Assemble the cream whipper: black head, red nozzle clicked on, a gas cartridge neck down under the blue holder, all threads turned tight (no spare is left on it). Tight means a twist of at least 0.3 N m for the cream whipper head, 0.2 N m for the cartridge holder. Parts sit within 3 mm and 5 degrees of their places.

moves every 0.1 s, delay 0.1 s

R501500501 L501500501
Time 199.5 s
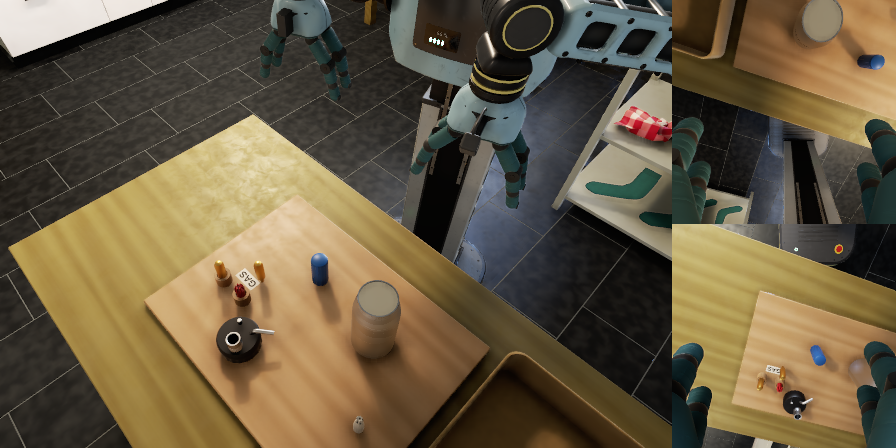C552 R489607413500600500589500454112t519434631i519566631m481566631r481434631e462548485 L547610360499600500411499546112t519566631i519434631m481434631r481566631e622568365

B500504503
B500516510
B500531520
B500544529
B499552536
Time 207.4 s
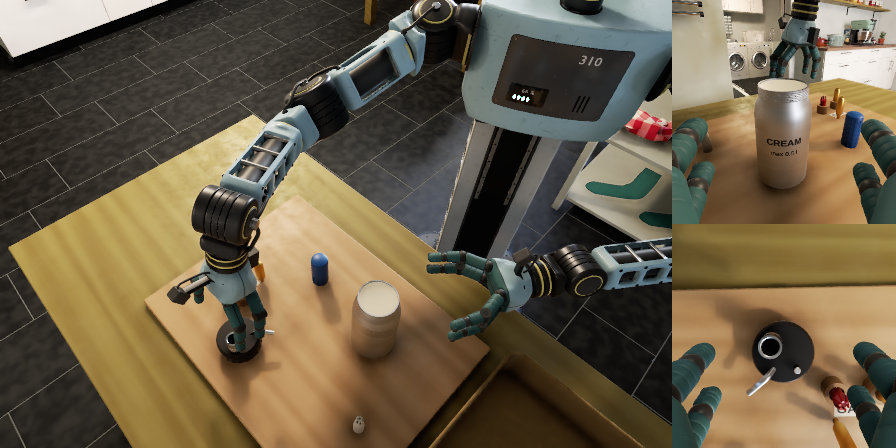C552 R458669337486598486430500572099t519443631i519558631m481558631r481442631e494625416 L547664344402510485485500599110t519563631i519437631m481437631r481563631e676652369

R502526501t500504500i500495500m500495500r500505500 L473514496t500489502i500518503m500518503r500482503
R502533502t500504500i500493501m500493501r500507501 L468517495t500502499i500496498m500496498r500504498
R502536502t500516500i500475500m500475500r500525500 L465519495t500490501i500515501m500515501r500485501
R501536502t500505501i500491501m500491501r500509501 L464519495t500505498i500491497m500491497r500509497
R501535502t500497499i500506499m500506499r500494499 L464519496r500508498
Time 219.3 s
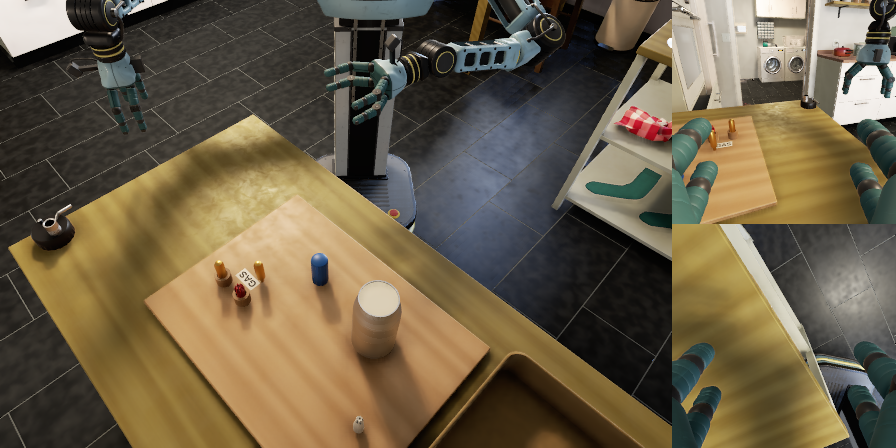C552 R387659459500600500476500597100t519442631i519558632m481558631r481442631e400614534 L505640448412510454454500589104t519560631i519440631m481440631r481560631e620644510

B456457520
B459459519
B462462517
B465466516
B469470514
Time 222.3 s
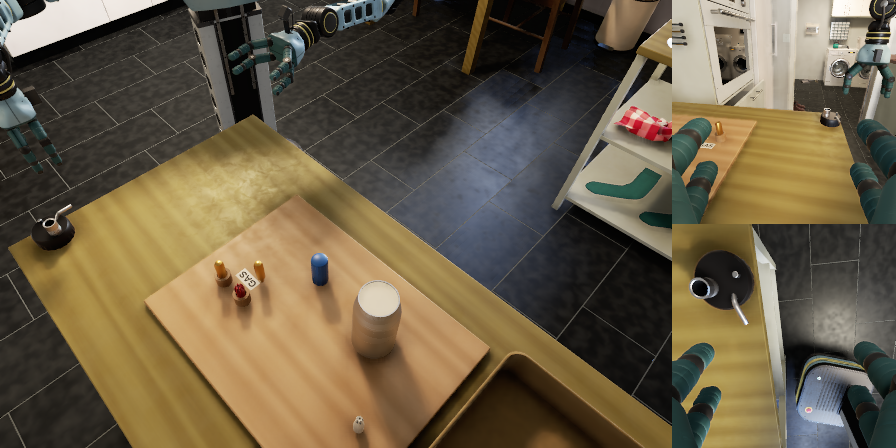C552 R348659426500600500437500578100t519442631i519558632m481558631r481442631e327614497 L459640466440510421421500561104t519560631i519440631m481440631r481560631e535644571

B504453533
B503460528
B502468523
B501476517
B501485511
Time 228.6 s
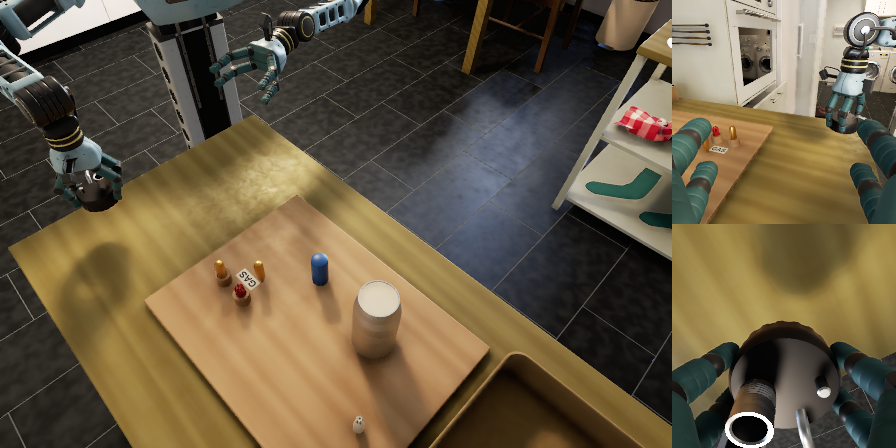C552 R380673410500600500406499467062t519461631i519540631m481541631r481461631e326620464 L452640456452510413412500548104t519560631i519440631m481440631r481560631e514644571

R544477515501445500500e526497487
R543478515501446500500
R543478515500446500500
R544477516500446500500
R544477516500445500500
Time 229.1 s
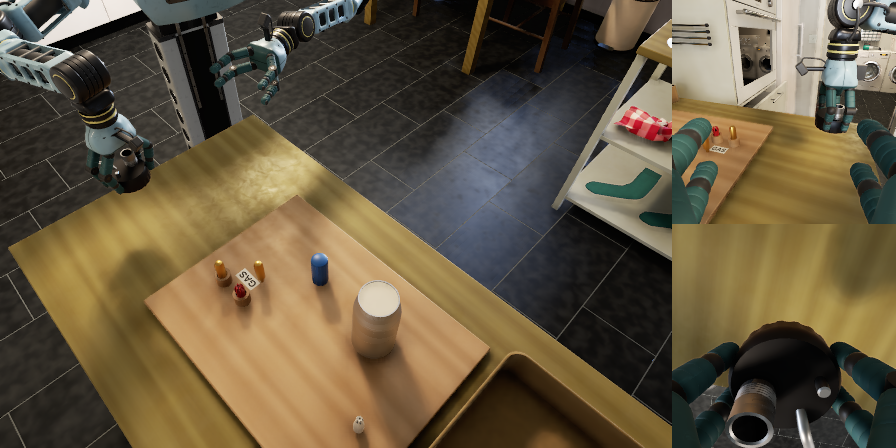C552 R396665414500600500447500415062t519461631i519540631m481541631r481461631e336619459 L452640456452510413412500548104t519560631i519440631m481440631r481560631e514644571

R546476516500445500500
R548475517500445500500
R551474518500446500500
R554472519500446500500e546485493
R555472519500450500500e548479495
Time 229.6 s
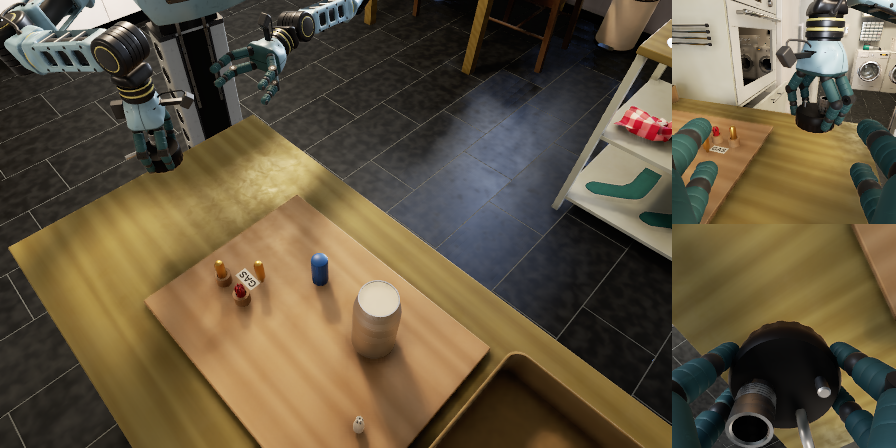C552 R416655421500600500526500404062t519461631i519540631m481541631r481461631e350617455 L452640456452510413412500548104t519560631i519440631m481440631r481560631e514644571

R553472519500455500500e546475498 Le500499499
R544477516500466499500e539475500
R532482512500477499500
R518489507
hold
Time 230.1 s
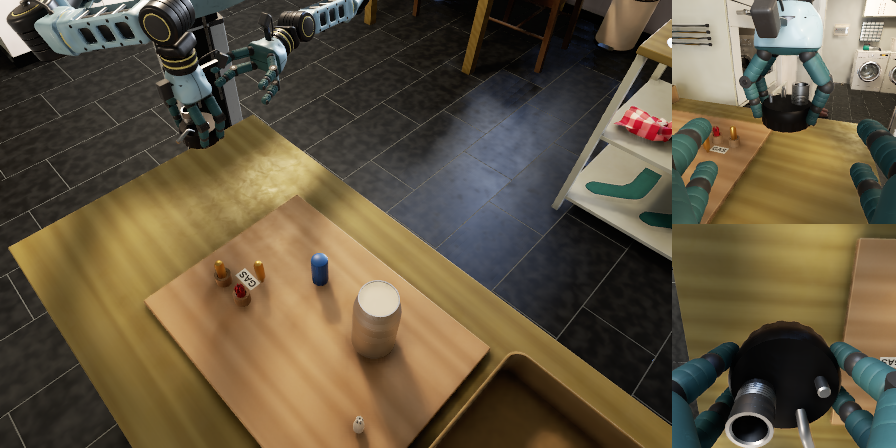C552 R435645427500600500574500433062t519461631i519540631m481541631r481461631e366609454 L452640456452510413412500548104t519560631i519440631m481440631r481560631e514644571

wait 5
R499500501
hold
hold
hold
hold
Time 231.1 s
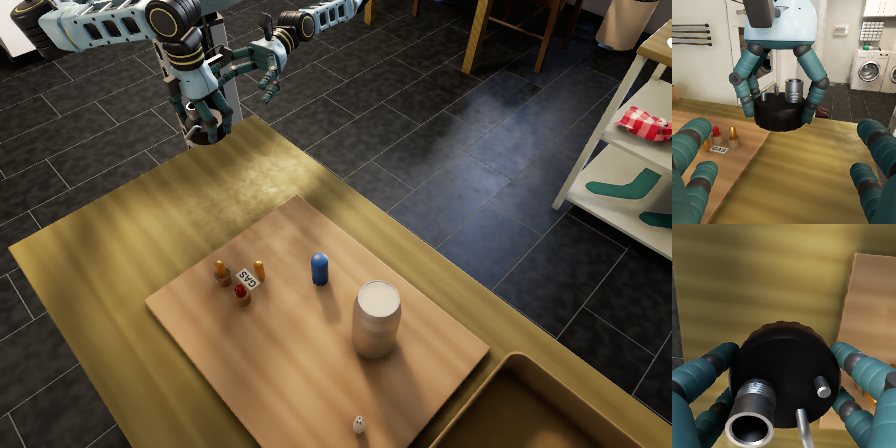C552 R437644428500600500577500436062t519461631i519540631m481541631r481461631e368608454 L452640456452510413412500548104t519560631i519440631m481440631r481560631e514644571

B500505495
B499515486
B499527475
Ri501477497m501475496r501523496 B499537465
R503498504499499501500 B500546457
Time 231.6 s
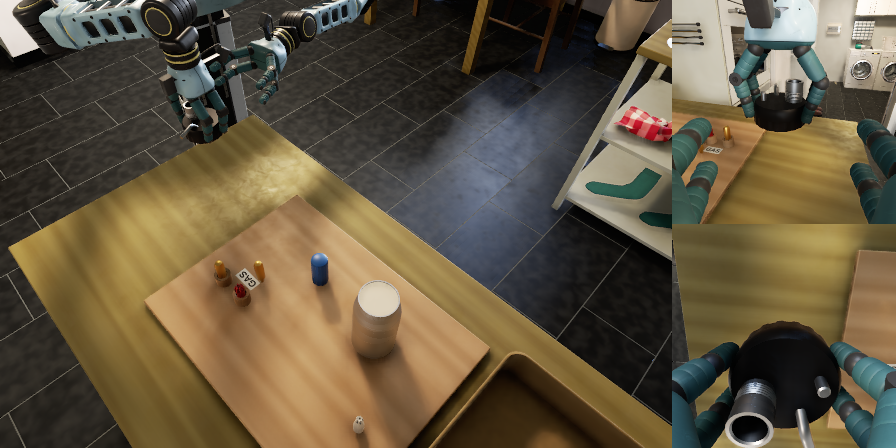C552 R435644430501600500574500432062t519461631i519540631m481541631r481461631e368608459 L452640458448510415415500552104t519560631i519440631m481440631r481560631e518644571

B500554450
B500560444
R500499501500500500500i501477497m501475496r501523496 B501564438
Ri501477497m501475496r501523496 B501567436
Ri501477497m501475496r501523496 B501569435
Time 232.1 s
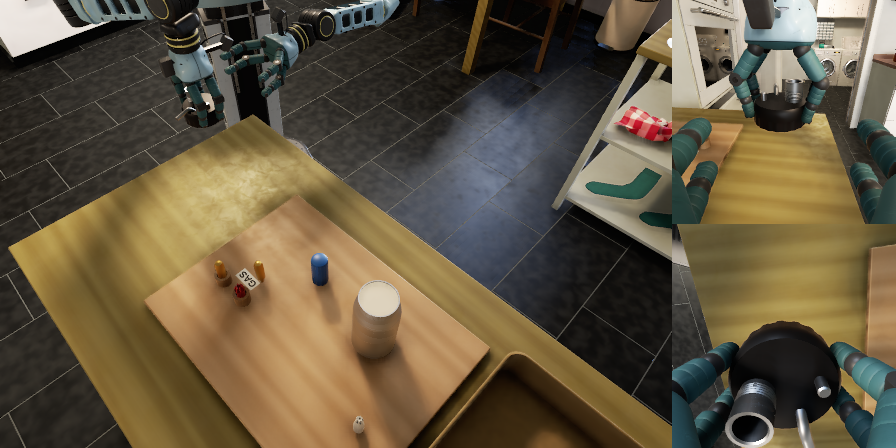C552 R433644442500600500559500419063t519461631i519540631m481541631r481461631e372608482 L454640466432510427427500568104t519560631i519440631m481440631r481560631e540644564

Ri501477497m501475496r501523496 B501568436
Ri501477497m501475496r501523496 B501566438
Ri501477497m501475496r501523496 B500561442
Ri501477497m501475496r501523496 B500555447
R498500501i501477497m501475496r501523496 B500547454
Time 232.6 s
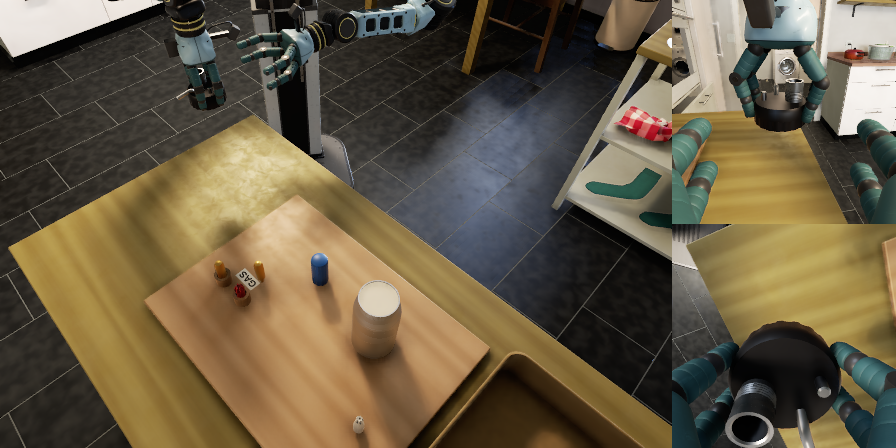C552 R433644456500600500540500408063t519461631i519540631m481541631r481461631e382608509 L459640474417510444444500583104t519560631i519440631m481440631r481560631e564644550

Ri501477497m501475496r501523496 B500539463
Ri501477497m501475496r501523496 B499529473
Ri501477497m501475496r501523496 B499518483
Ri501477497m501475496r501523496 B500508492
Ri501477497m501475496r501523496 B502504498
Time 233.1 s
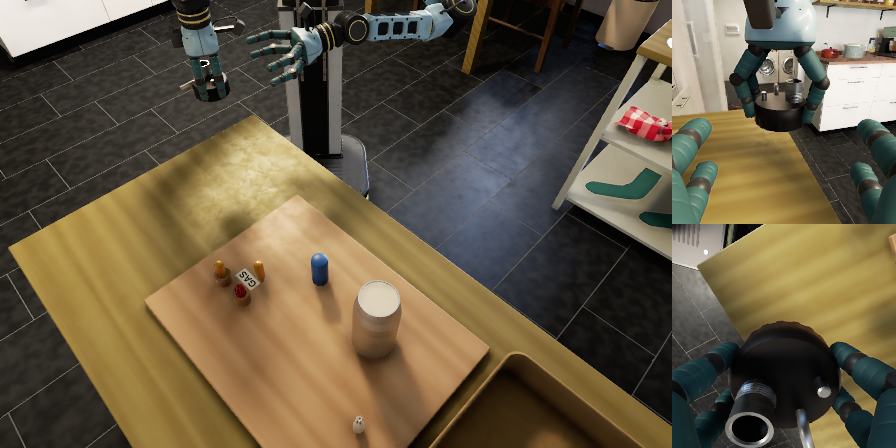C552 R434644462500600500530500404063t519461631i519540631m481541631r481461631e389608523 L462640478412510454453500588104t519560631i519440631m481440631r481560631e576644540

Ri502477497m502475496r502523496 B505505499
Ri502477497m502475496r502523496 B510510497
Ri502477497m502475496r502523496 B514516494
Ri502477497m502475496r502523496 B518521493
Ri502477497m502475496r502523496 B522525492
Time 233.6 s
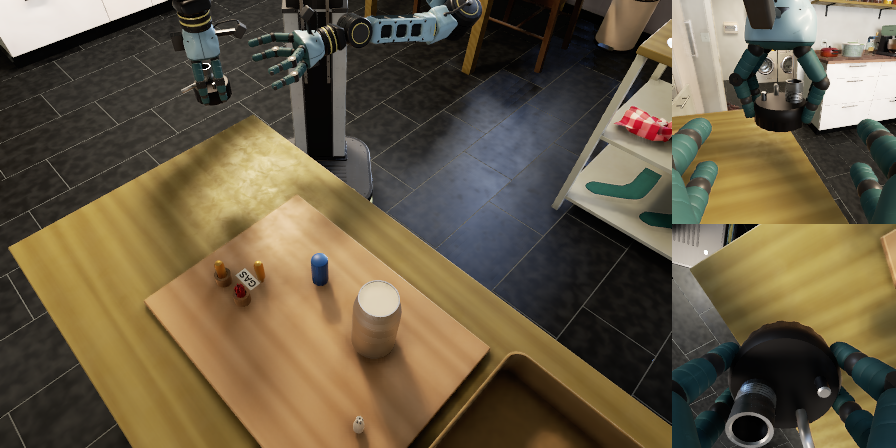C552 R436644458500600500528500404063t519461631i519540631m481541631r481461631e393608520 L464640473411510455454500589104t519560631i519440631m481440631r481560631e579644535

Ri502477497m502475496r502523496 B525529491
Ri502477497m502475496r502523496 B529533489
Ri502477497m502475496r502523496 B532536487
Ri502477497m502475496r502523496 B535539486
Ri502477497m502475496r502523496 B538543486
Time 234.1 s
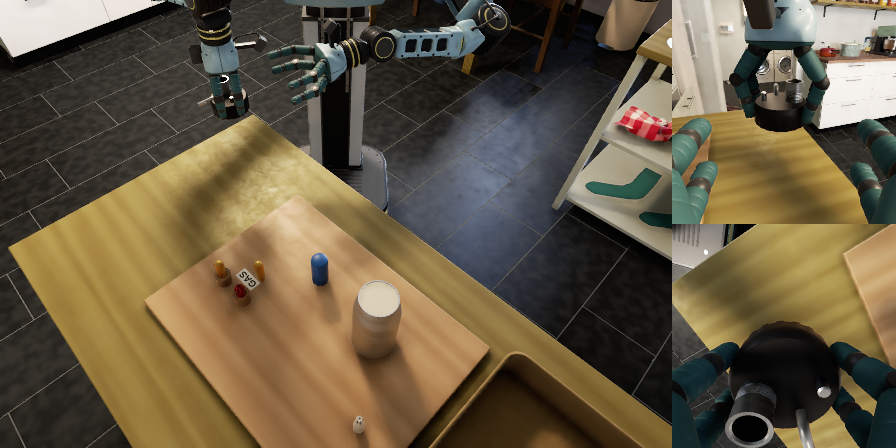C552 R447644446500600500525500403063t519461631i519540631m481541631r481461631e406608510 L476640460410510458458500591104t519560631i519440631m481440631r481560631e593644518

Ri502477497m502475496r502523496 B541546485
Ri502477497m502475496r502523496 B544548484
Ri502477497m502475496r502523496 B545550483
Ri502477497m502475496r502523496 B547553482
Ri502477497m502475496r502523496 B549554482
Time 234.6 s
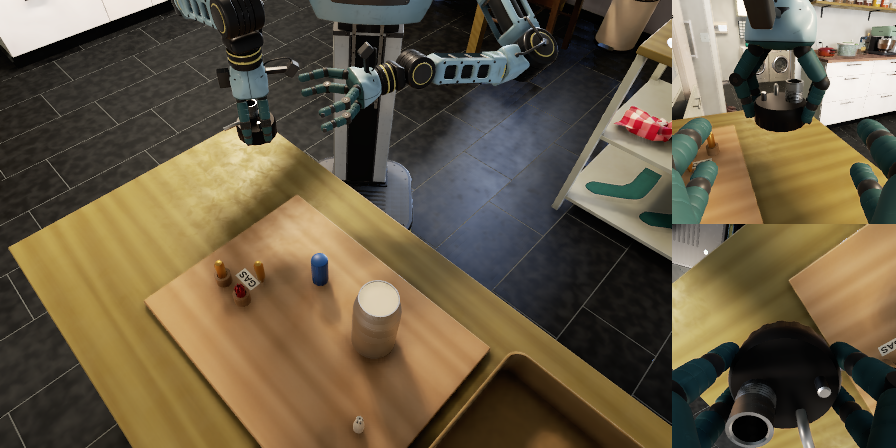C552 R464645426500600500519500402063t519461631i519540631m481541631r481461631e426608493 L494640438407510464463500593104t519560631i519440631m481440631r481560631e613644491

Ri502477497m502475496r502523496 B550555481
Ri502477497m502475496r502523496 B550556481
Ri502477497m502475496r502523496 B551557481
Ri502477497m502475496r502523496 B551557481
Ri502477497m502475496r502523496 B551556481
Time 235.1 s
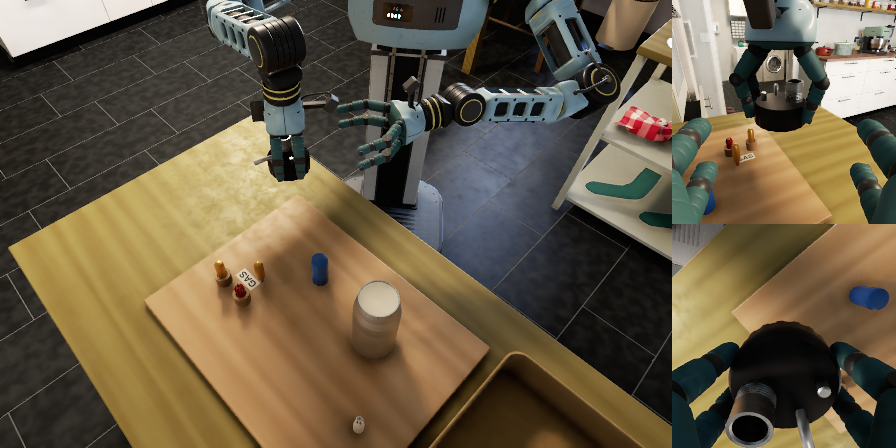C552 R482644401500600500512500401063t519461631i519540631m481541631r481461631e448608471 L512640412405510470470500595104t519560631i519440631m481440631r481560631e634644456

Ri502477497m502475496r502523496 B550555481
Ri502477497m502475496r502523496 B549554482
Ri502477497m502475496r502523496 B547553482
Ri502477497m502475496r502523496 B546552483
Ri502477497m502475496r502523496 B544550483
